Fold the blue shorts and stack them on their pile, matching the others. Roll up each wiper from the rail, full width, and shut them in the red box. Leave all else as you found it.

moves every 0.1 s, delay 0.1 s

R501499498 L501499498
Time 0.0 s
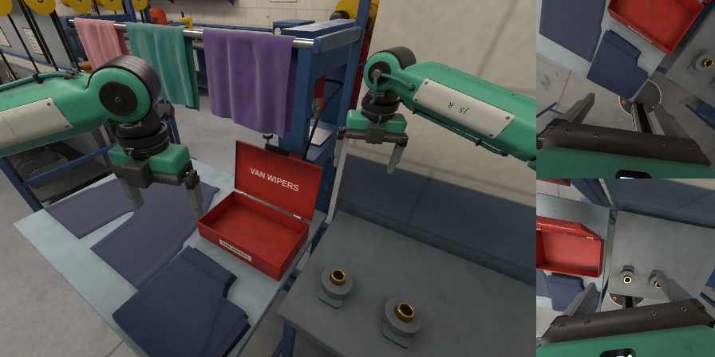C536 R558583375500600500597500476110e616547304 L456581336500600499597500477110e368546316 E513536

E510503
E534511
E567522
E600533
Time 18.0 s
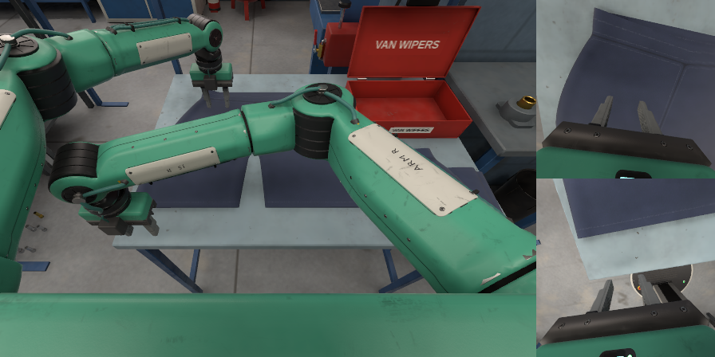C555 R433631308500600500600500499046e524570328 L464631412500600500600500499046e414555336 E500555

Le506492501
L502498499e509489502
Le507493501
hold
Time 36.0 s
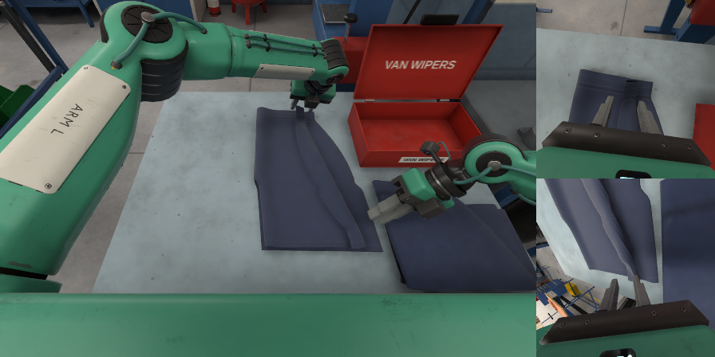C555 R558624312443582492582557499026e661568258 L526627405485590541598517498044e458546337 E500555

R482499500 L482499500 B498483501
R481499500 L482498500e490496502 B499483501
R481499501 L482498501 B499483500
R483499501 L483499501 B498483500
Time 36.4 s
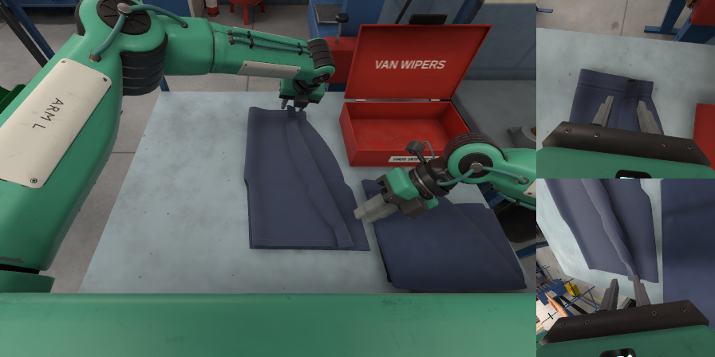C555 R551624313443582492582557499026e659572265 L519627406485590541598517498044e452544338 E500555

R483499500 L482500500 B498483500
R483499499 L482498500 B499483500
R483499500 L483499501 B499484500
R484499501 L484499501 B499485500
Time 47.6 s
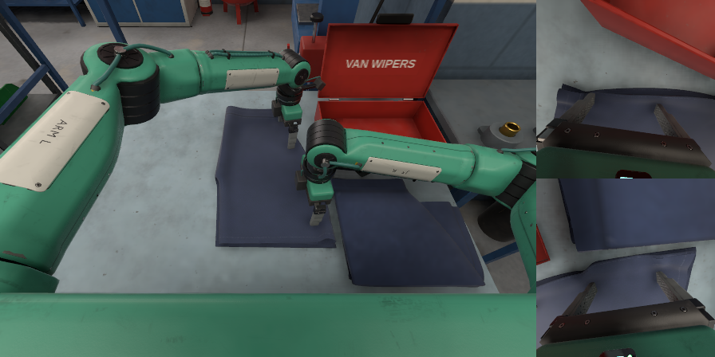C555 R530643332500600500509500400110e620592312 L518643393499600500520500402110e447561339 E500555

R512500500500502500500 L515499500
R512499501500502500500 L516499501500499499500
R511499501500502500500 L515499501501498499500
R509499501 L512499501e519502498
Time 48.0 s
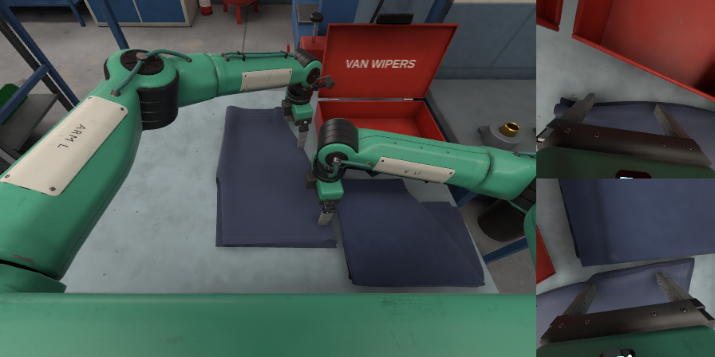C555 R535643333499600500506500400110e625591309 L525643394500600500522500402110e454563338 E500555

R506499500500501499500 L508499500500499500500
R503499500 L504498500
hold
hold
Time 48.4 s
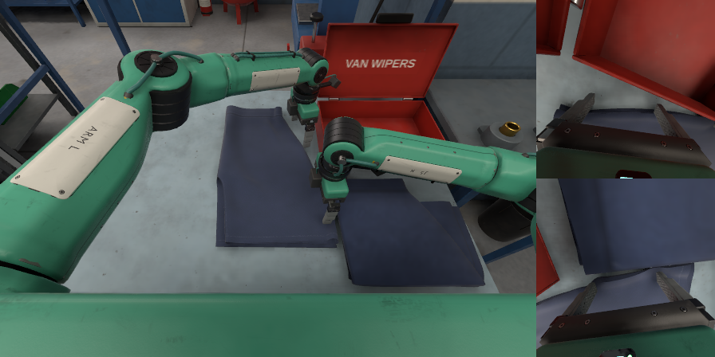C555 R537642333500600500505500400110e626590308 L528643394500600500523500403110e458562337 E500555

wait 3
L498499499
L497499499
hold
hold
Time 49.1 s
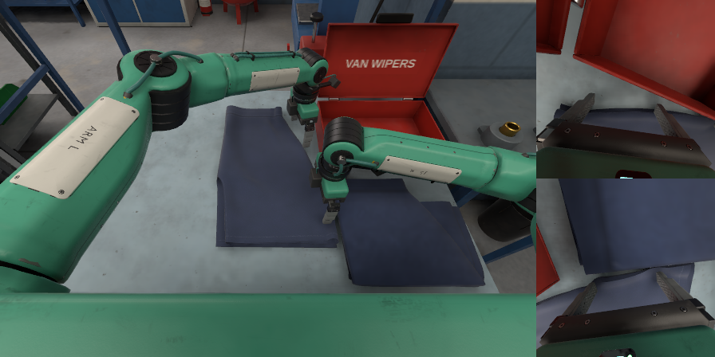C555 R537642333500600500505500400110e626590308 L527643394500600500523500403110e457562337 E500555

hold
R499492499500500500490 L496490496500501500460
R499484499500500500490 L491480493500502500460
R498478499501500500490 L484473490501503500460
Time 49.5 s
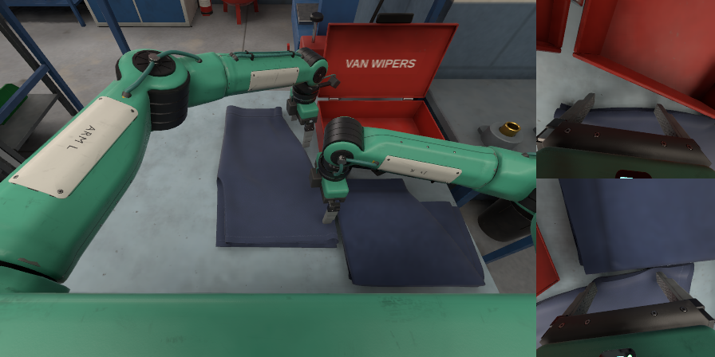C555 R537640333500600500505500400100e626589308 L526641394500600500522500402100e454559338 E500555

R496478498500500500460 L477474487500503500471
R495484499500501500500 L470480487500503500500e465481502
R495491501 L463488487500504500500
R496495503 L456493488500504500500
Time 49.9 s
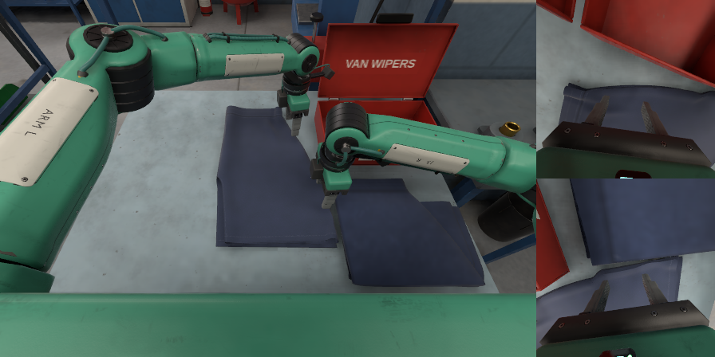C555 R536633333500600500505500400060e625587311 L516632389500600501517501402060e438551339 E500555

R496496504500501500500 L451494489499504500500
R495497504 L449495489499504500500e452493493
R494497505500501500500 L449495488500504500500e454491491
R494497506 L453496486500504500500e457491489
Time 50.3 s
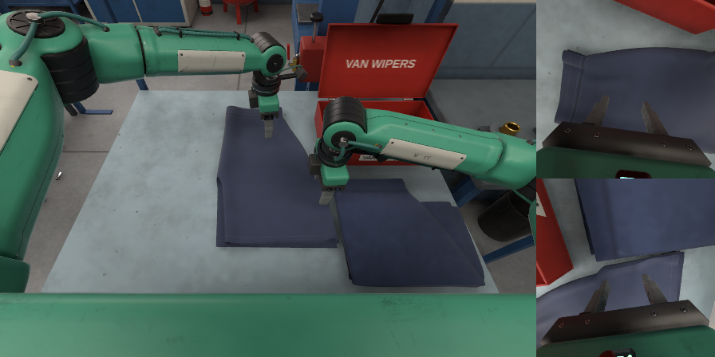C555 R534632335499600500504500400060e624586312 L496630385500600501512501401060e417547337 E500555

R494498507500501500500 L457498484499504501500
R494498508 L466498483499504501500
R494499510500501500500 L475499480500504500500
R493499513500502500500 L482501473500503500500
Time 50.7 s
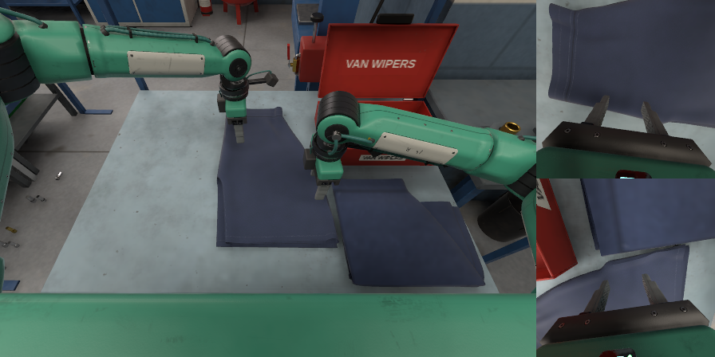C555 R532631339499600500502500400060e621586314 L480629378500600500505500400060e402545332 E500555

R492500517501502500500 L486503466500503500500
R491501521501502500500 L489505460500503500500e482498491
R491502523 L492507456500503501500e483496491
R493501520500501500500 L495507461499503501500e489498494
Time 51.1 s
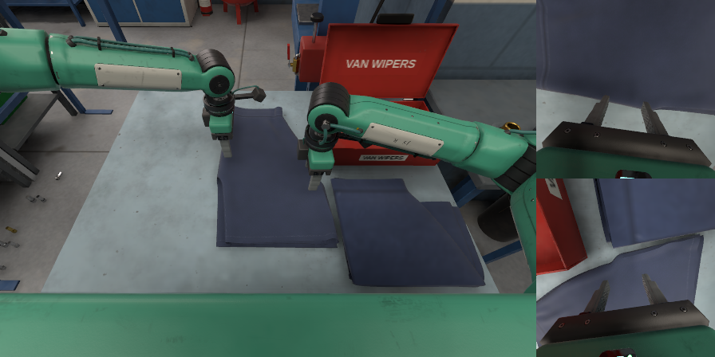C555 R529632347500600500499500400060e616586318 L474631364500600501501501400060e393543327 E500555

R495501515500501500500 L497505470499502500500
R498500508 L499502483
hold
R500499499
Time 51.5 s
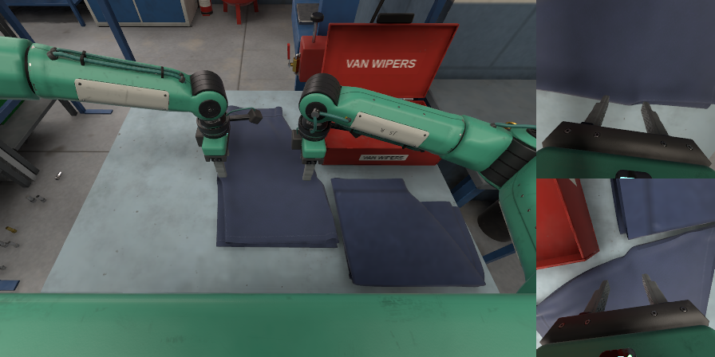C555 R527632353500600500498500400060e614586319 L473632353500600500499500400060e391543326 E500555

hold
hold
hold
L501500499
hold
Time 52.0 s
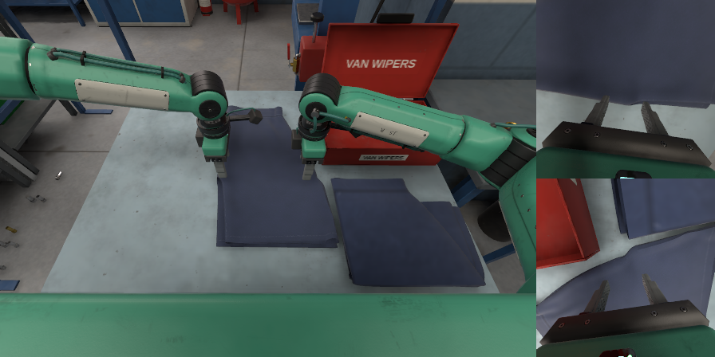C555 R527632353500600500499500400060e614586319 L473632353500600500499500400060e391543326 E500555

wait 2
R500499500
R499499500 L499499500
R498499501 L498499501 B499499500
R497499501 L497499502 B497497500
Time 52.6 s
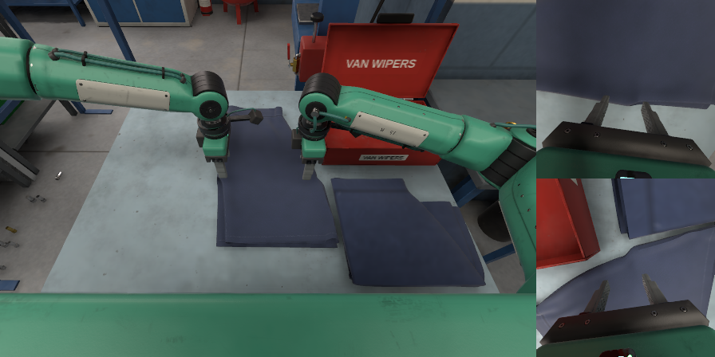C555 R527632353500600500499500400060e613586320 L473633354500600500499500400060e391543326 E500555

R497499502 L497499502 B496496500
R497499502 L497499502 B496496500
R496499503 L496499503 B496496500
R495499505 L495500504 B495495500
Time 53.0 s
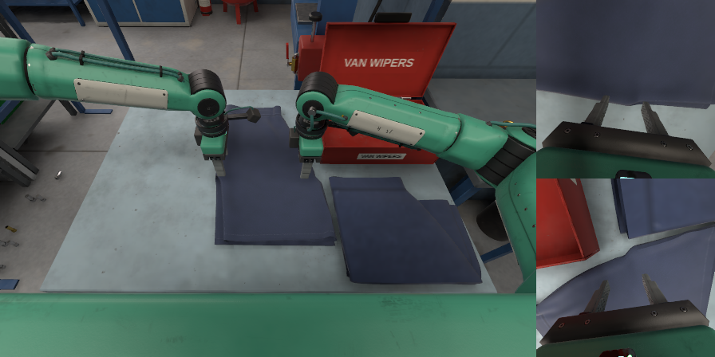C555 R525632354500600500498500400060e612586321 L472633355500600500499500400060e390544326 E500555

R494499505 L494499505 B494494500
R494499505 L494499505 B494494500
R494499506 L493499506 B493493500
R492499507 L492499507 B492492500
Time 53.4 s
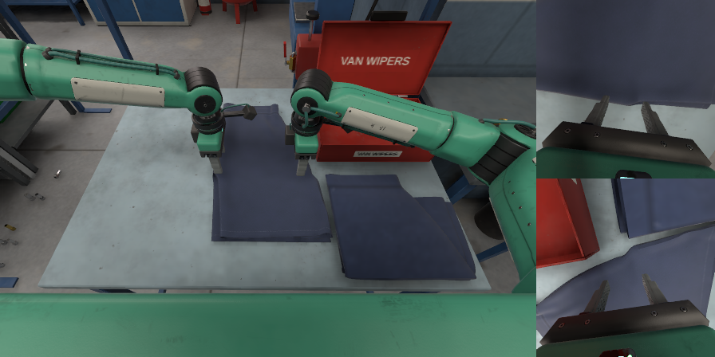C555 R523632357500600500498500400060e609586322 L469633358500600500499500400060e389544325 E500555

R491499507 L492499507 B492492500
R491499507 L492498507 B492492500
R491500508 L491499508 B491491500
R490500509 L490500509 B490490500
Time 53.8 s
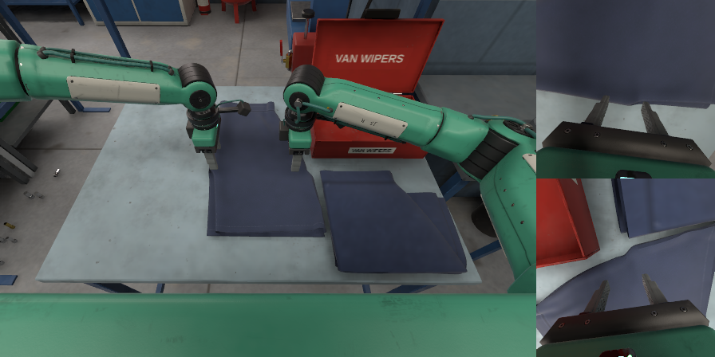C555 R519632360500600500499500400060e605586324 L466633361500600500499500400060e387545323 E500555

R490499509 L490499509 B489489500
R490498509 L489498509 B489489500
R489499510 L489499510 B489489500
R489499510 L489499511e499498499 B489489500
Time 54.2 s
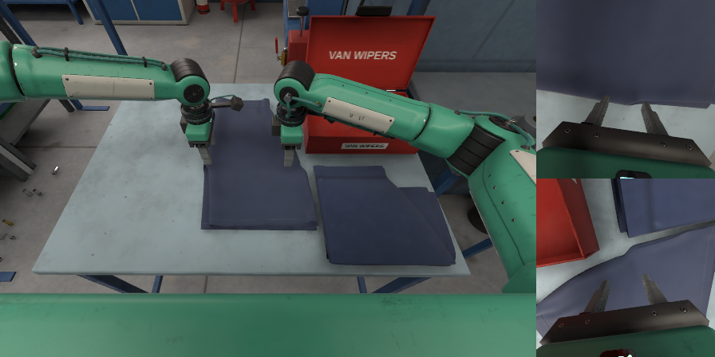C555 R515632365500600500498500400060e599585327 L461632366500600500499500400060e385545322 E500555

R488499511 L489499511e499498499 B488488501
R488499511 L489498510 B488488501
R488499510 L488499510 B488488500
R488499510 L488499511 B488488499
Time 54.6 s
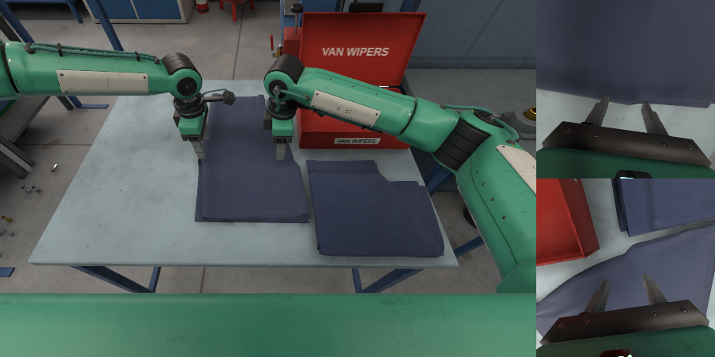C555 R510632370500600500498500400060e593584329 L456632370500600500499500400060e384545321 E500555

R488499512 L487499512 B487487500
R488499512 L488499511 B487487500
R488499511 L488499511 B488487500
R488499511 L489498511 B488488500
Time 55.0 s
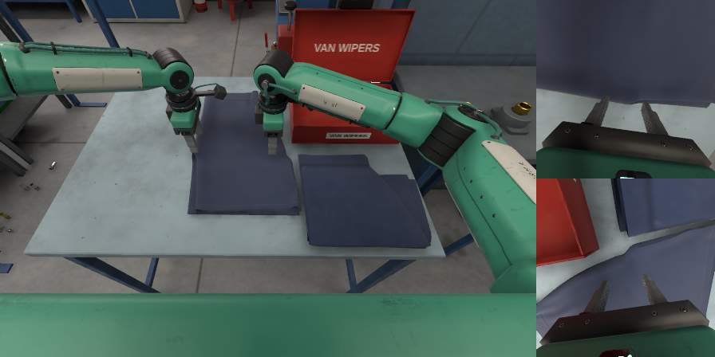C555 R505632375500600500499500400060e587583331 L451632376500600500499500400060e383546320 E500555

R488499512 L488499512 B487488501
R488499511 L488499511 B487487500
R488498510 L488498510 B488487500
R489499510 L489498511 B488488500
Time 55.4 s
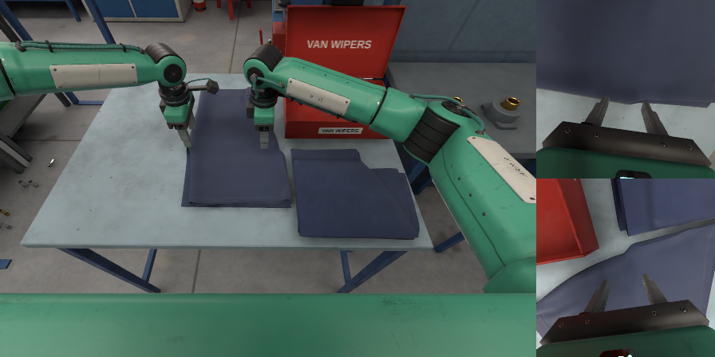C555 R499632380500600500499500400060e580582333 L446632381500600500499500400060e382547320 E500555

R489500511 L489500511 B488489500
R489499511 L488500510e503499502 B489489500
R489498510 L489499509e503499502 B489489500
R490499509 L490498510 B489489500
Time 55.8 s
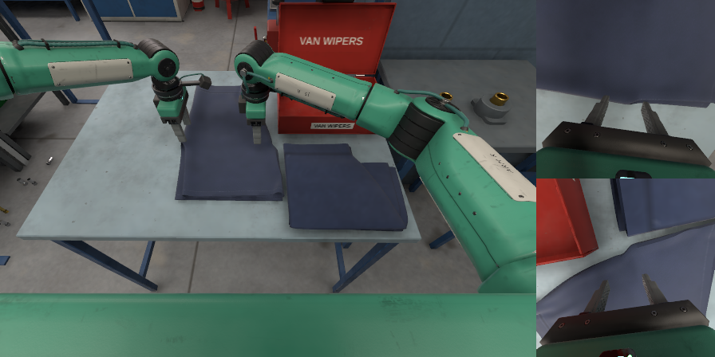C555 R495632385500600500498500400060e573581334 L441633386500600500499500400060e382546320 E500555

R490499508 L491498509 B490489500
R491498508 L491498508 B490490500
R491499509 L491499508 B490490500
R492499508 L491499508 B491491500
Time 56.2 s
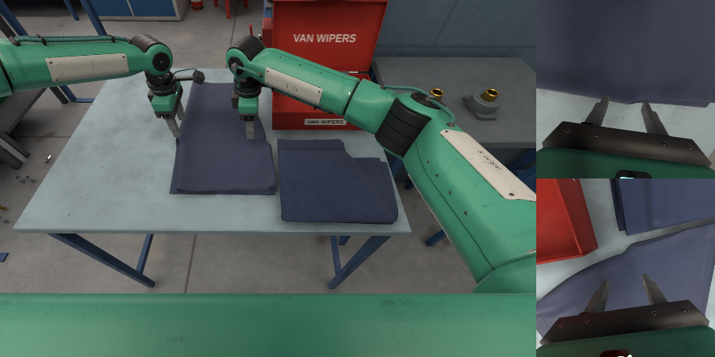C555 R490632389500600500499500400060e566579334 L436632390500600500499500400060e382547320 E500555

R492499506 L492498507 B492492501
R493500507 L494499507 B492492500
R493499506 L494499506 B493493500
R495498505 L495499505 B494493500
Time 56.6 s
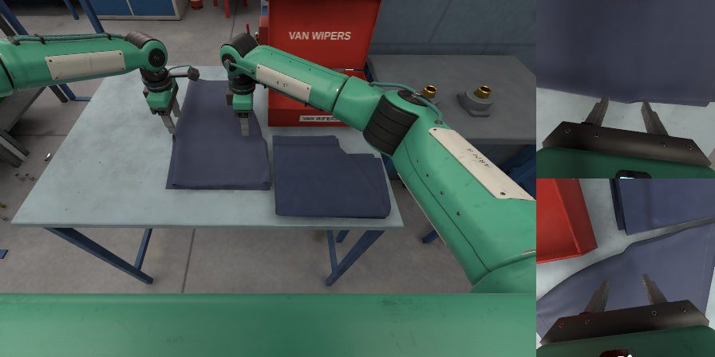C555 R487632393500600500498500400060e560578335 L433632394500600500499500400060e382548320 E500555

R495498504 L495498505 B494494500
R496499504 L495499504 B494495500
R497499503 L497498503 B495496500
R496499502 L497499502 B497496500
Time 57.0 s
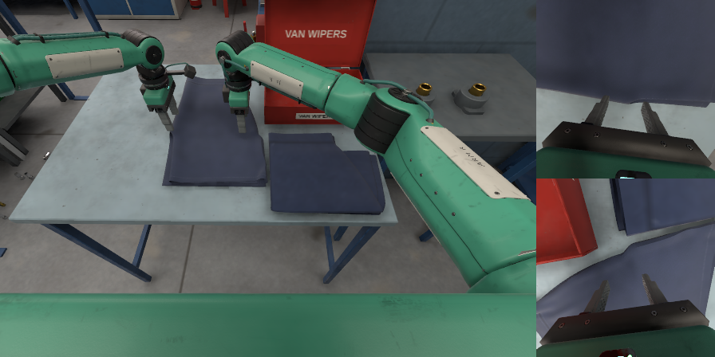C555 R484632395500600500498500400060e556577335 L430632396500600500499500400060e382549321 E500555

R498499502 L498499502 B497497500
R499499502 L499499502 B498498500
B498498500
L500498499
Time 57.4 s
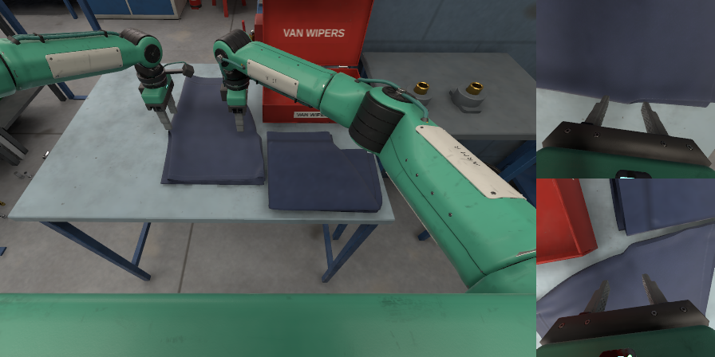C555 R483632396500600500499500400060e554576335 L429632397500600500499500400060e382549321 E500555

R501499499
hold
hold
hold
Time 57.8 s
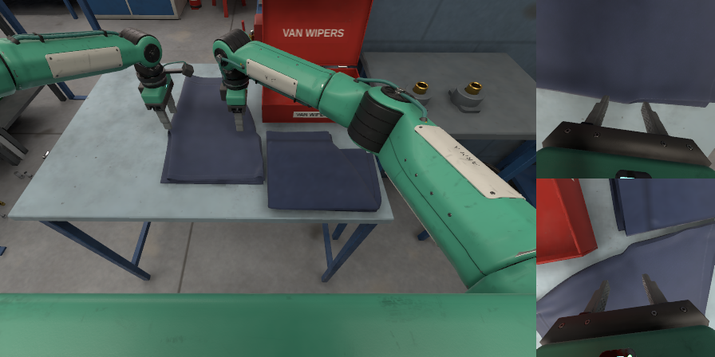C555 R483632396500600500499500400060e554576335 L429632397500600500499500400060e382549321 E500555

hold
hold
R502502499 L502502499
R502506499 L503506500
R503511500 L504511500
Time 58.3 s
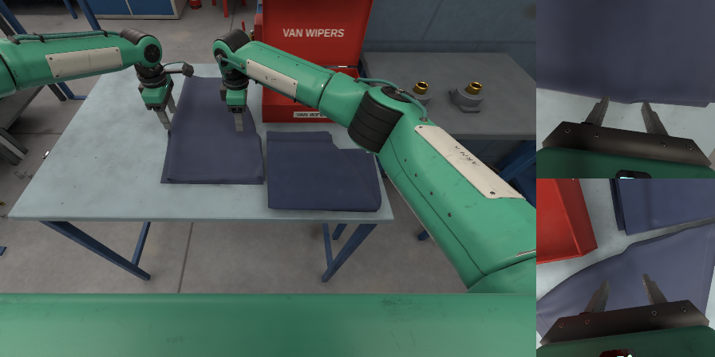C555 R483633397500600500499500400060e554577335 L430633397500600500499500400060e382550321 E500555

R503514500 L505514501
R504515500 L505516501
R504515499 L505515500
R504512499 L504512499
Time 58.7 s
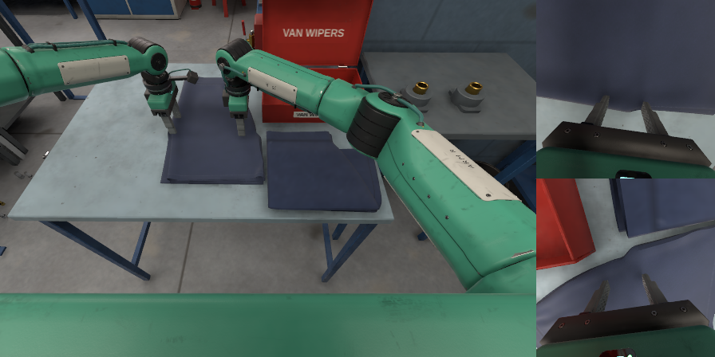C555 R484639397500600500499500400060e554580334 L431640398500600500499500400060e385554323 E500555

R502508499 L503508500
R502503499 L502505499
R501501499
hold
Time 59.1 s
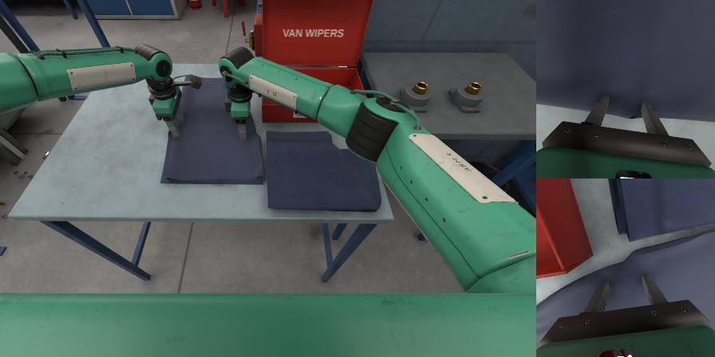C555 R485642397500600500499500400060e554581334 L432642398500600501499501400060e385555324 E500555

hold
hold
L501499499
hold
L502499499
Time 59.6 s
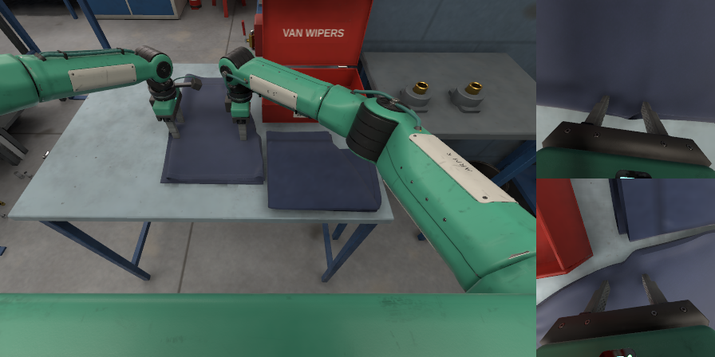C555 R485642397500600500499500400060e554581334 L432643398500600500499500400060e385555323 E500555

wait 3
R501500499
L501500499
R501501499
hold
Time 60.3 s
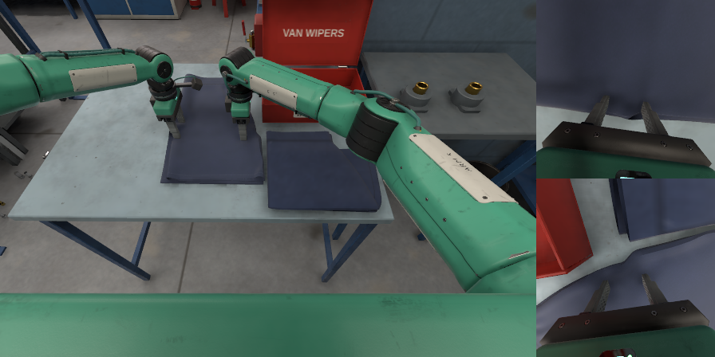C555 R485642397500600500499500400060e554581334 L432643398500600500499500400060e386555324 E500555

R501500499
hold
hold
R501501499500500500497 L501501499500501500497
R501502499 L501502499
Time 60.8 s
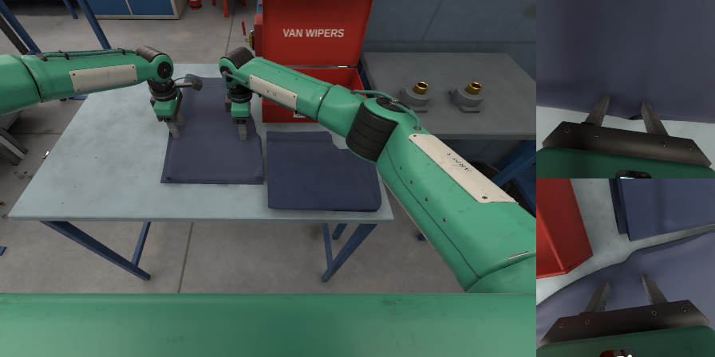C555 R485643397500600500499500400057e554581334 L432643398500600500498500400057e386555324 E500555

R501502499500500500497 L500501499500500500497
hold
R501502499500500500497 L500501499500500500497
hold
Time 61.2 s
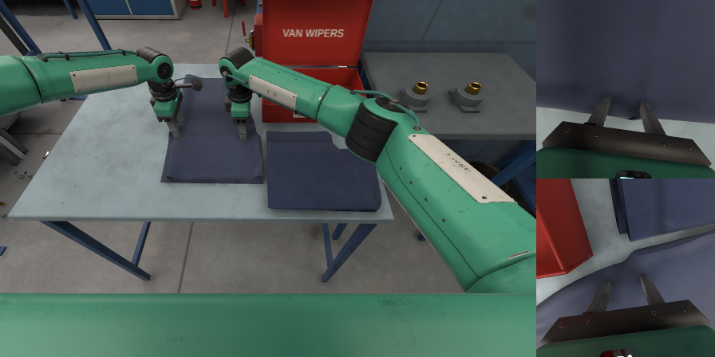C555 R485643397500600500499500400052e554581334 L432644398500600500498500400052e385556324 E500555

R501502499500501500497 L501501499500500500497
hold
R501502499500500500497 L500500499500500500497
hold
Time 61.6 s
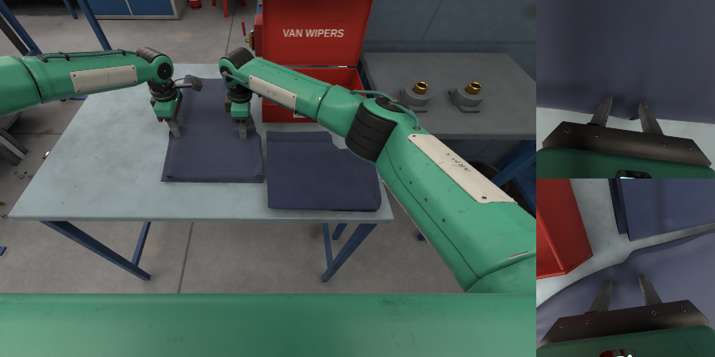C555 R485643397500600500498500400046e553581334 L432644398500600501498501400046e385556324 E500555

R501502498500500500497 L501501498499500501497
hold
R501502499500500500497 L501501499500500500497
L500501499
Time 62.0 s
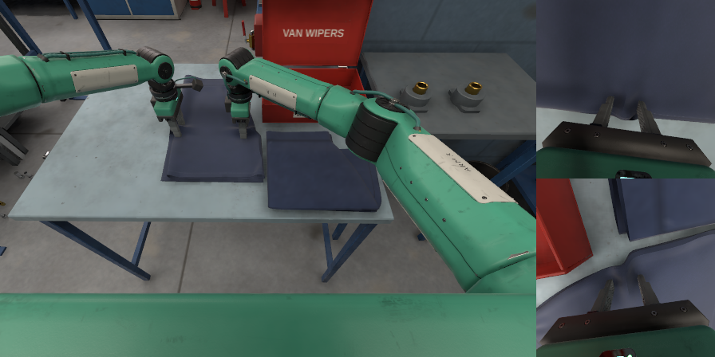C555 R485643397500600501498501400041e553581334 L432644398500600500498500400041e386556324 E500555

R501502499500500500497 L500501499500500500497
hold
R501502499500500500497 L500501499500500500497
hold
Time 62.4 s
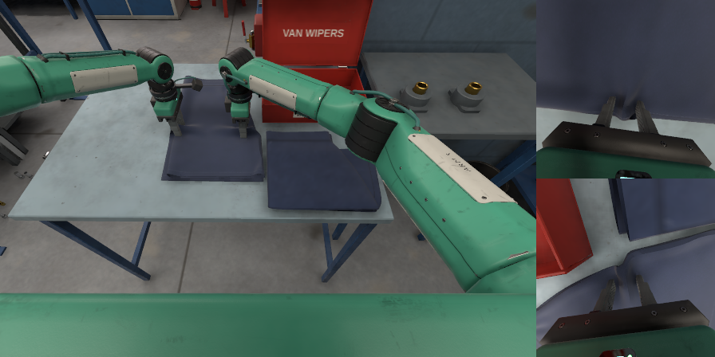C555 R484643397500600501498501400036e553581334 L432644398500600501498501400036e385556324 E500555

R501502499500500500497 L500501498500500500497
hold
R501502499500500500497 L500501499499500501497
hold
